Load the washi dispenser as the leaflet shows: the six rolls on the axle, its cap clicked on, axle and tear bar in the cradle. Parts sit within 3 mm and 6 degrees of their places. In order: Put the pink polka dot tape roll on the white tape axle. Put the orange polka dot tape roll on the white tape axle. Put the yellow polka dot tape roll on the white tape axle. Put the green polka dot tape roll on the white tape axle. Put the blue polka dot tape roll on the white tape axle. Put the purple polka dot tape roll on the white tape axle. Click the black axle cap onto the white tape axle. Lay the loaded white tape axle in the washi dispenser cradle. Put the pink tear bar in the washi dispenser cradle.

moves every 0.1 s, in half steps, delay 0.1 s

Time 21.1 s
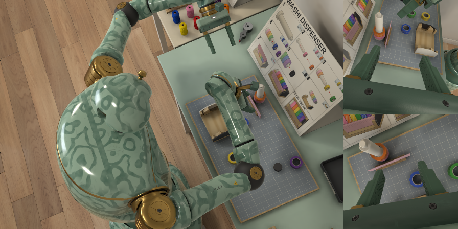C565 R522836401547588510520500402056e518806326 L503819453529558424407499464066e416800486

R462538403
R462538403
R462536403
R463536405497500503503
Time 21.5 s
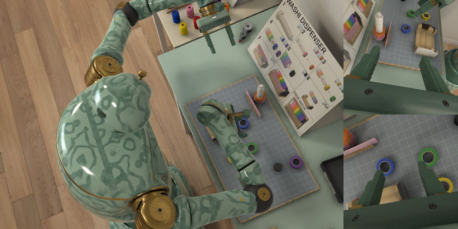C565 R513845379547588510520500402056e521807310 L503819453529558424407499464066e416800486

R467532418e498518435
R474524436499502501500
R485514464
R495506486
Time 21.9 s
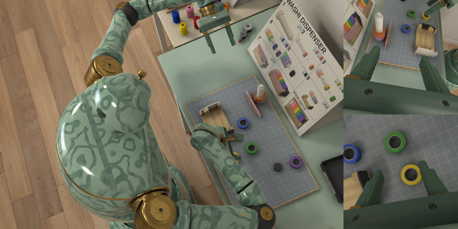C565 R508850366547588510520500402059e521810300 L503819453529558424407499464066e416800486

R500500497499500501500
hold
hold
R496526496
